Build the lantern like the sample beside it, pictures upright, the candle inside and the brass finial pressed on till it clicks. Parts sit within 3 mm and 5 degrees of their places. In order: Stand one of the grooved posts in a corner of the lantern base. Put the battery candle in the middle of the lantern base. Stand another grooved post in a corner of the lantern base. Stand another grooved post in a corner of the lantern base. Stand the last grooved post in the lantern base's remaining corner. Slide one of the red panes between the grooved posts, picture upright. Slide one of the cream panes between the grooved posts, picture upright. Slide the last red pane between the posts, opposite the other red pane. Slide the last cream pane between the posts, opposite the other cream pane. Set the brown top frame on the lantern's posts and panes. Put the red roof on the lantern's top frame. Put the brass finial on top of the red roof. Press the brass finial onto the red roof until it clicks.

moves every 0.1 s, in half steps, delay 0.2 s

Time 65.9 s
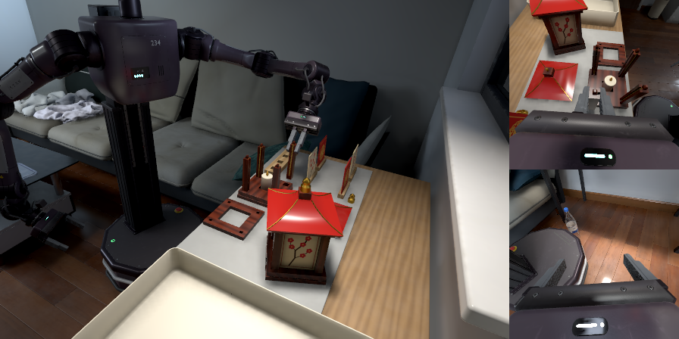C530 R345704468582557500500500400110e300584483 L537605471466567434411500546017e514558575

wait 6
L493500493
L488500483
L485502478
L487502479
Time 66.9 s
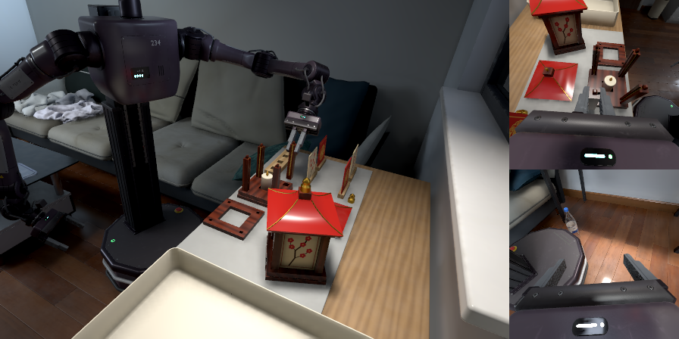C530 R345704468582557500500500400110e300584483 L537605470466567434411500546017e514559575

L490504485
L494506492
L497512500
L497516503
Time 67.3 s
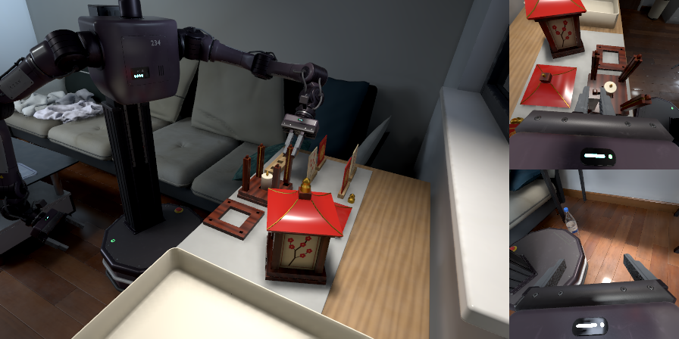C530 R345704468582557500500500400110e300584483 L534606466466567434411500546017e514559572

L500510503
hold
L499498501
hold
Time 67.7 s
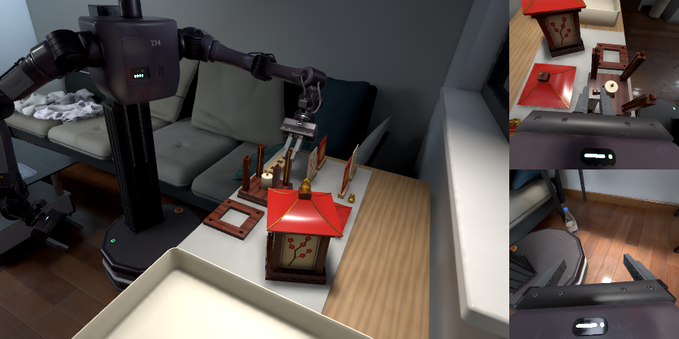C530 R345704468582557500500500400110e300584483 L534609465466567434411500546017e514561572

hold
L500508503
L500516503500500500515
L499512501
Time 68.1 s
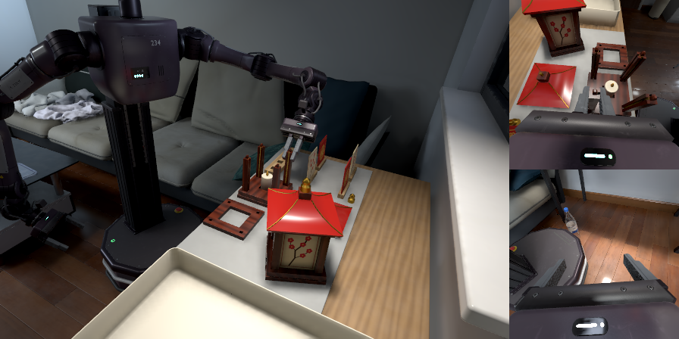C530 R345704468582557500500500400110e300584483 L534609465466567434411500546017e514561571

hold
hold
L500496506
L506486517
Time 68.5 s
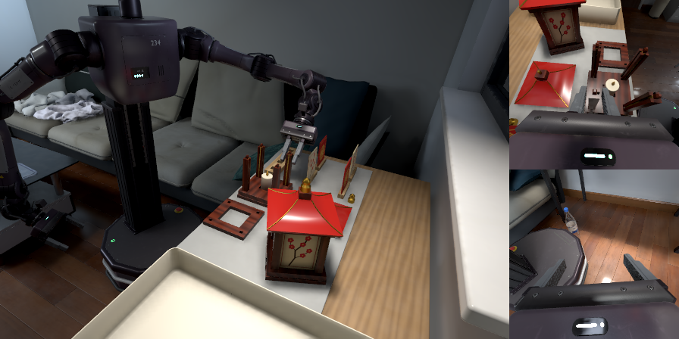C530 R345704468582557500500500400110e300584483 L534612465466567434411500546032e513561571

L515474531
L532472550500500500500e507474524
L546478567e509464528
L559486580e508456530
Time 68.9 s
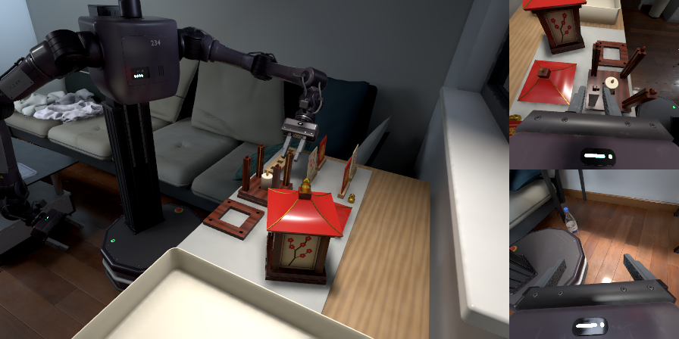C530 R345704468582557500500500400110e300584483 L536609468466567434411500546032e514560574

L565490585e506454523
L567490587e506450514
L565492585e504450501
L567492587500500500500e503452489
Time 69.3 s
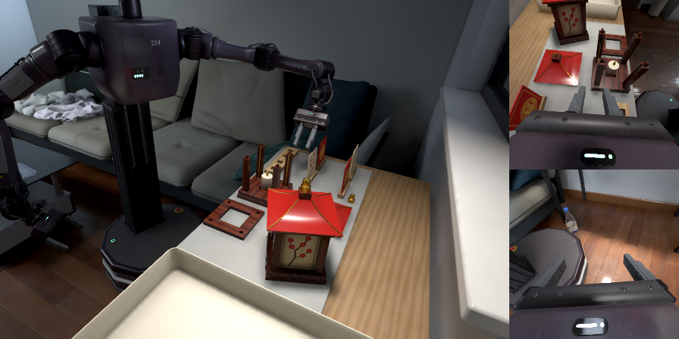C530 R345704468582557500500500400110e300584483 L548606484466567434411500546032e515551580

L567492587e501456476
L567492587e498464470
L564494584500500500500e500480475
L554502574
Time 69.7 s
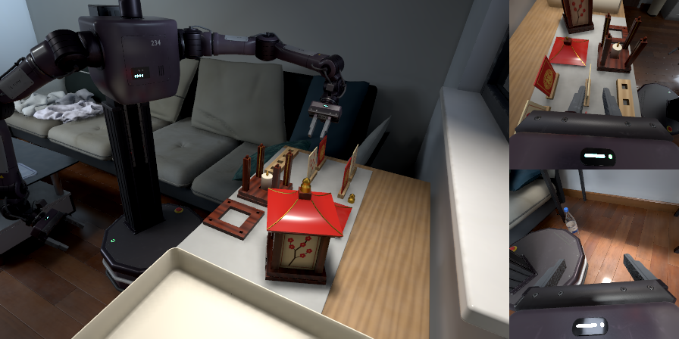C530 R345704468582557500500500400110e300584483 L563604503466567434411500546032e516541579

L539512557
L522524535
L509530517
L500522506
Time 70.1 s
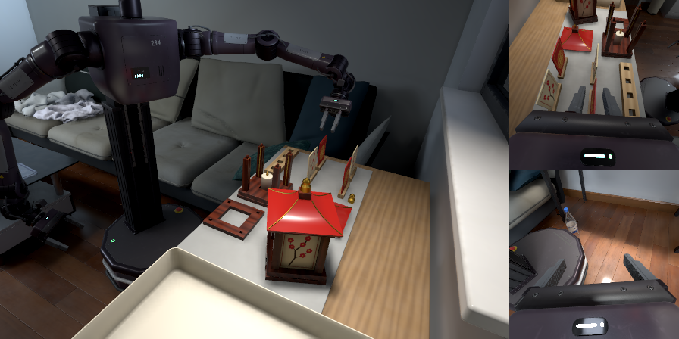C530 R345704468582557500500500400110e300584483 L576604518465567434411500546032e516540574

hold
hold
hold
hold
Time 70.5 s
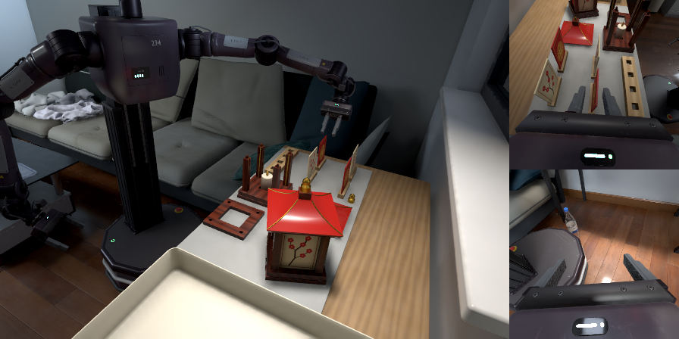C530 R345704468582557500500500400110e300584483 L577609520465567434411500546032e516544573

hold
L493508490
L487516482
L484524476
L484526473
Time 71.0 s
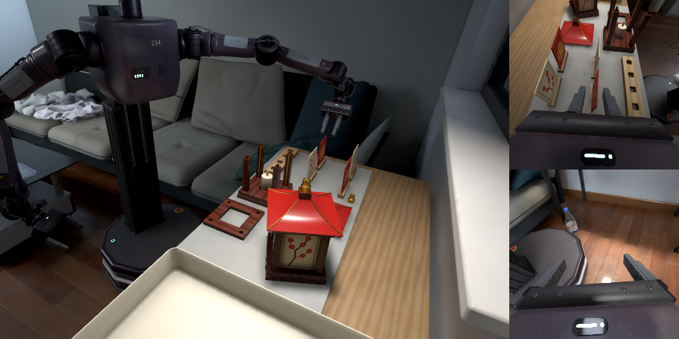C530 R345704468582557500500500400110e300584483 L577610519466567434411500546032e516544573

L484526473
L488518480e498512490
L493508490e498510487
hold
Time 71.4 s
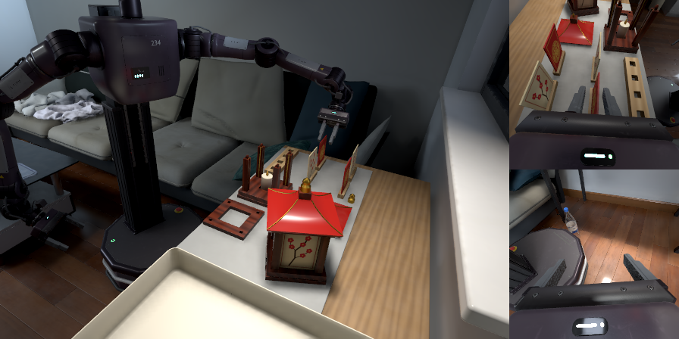C530 R345704468582557500500500400110e300584483 L574615514465567434411500546032e516546572

hold
L496498501500500500468
hold
L499498501
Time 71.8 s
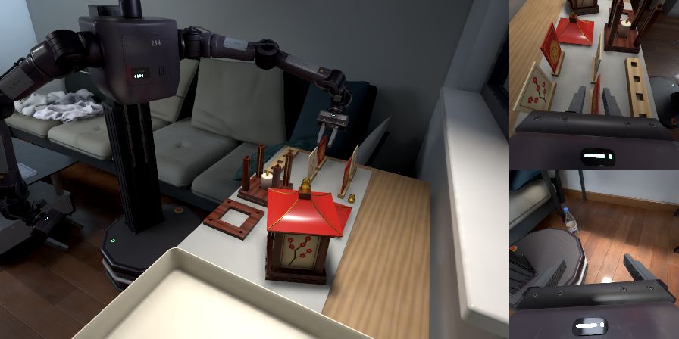C530 R345704468582557500500500400110e300584483 L573617512466567434411500546032e516547571

hold
hold
hold
hold
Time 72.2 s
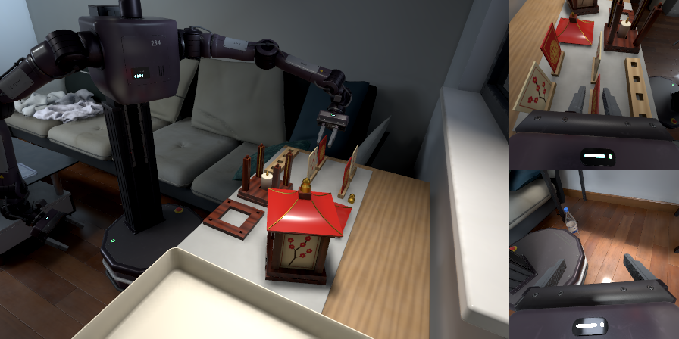C530 R345704468582557500500500400110e300584483 L573617512465567434411500546032e516547571

hold
hold
hold
L499494501
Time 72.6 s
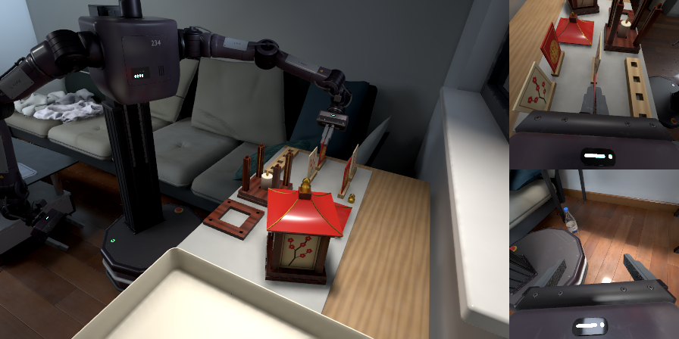C530 R345704468582557500500500400110e300584483 L573617512465567434411500546002e516547571

L499480501
L497460500
L496434501
L493414499
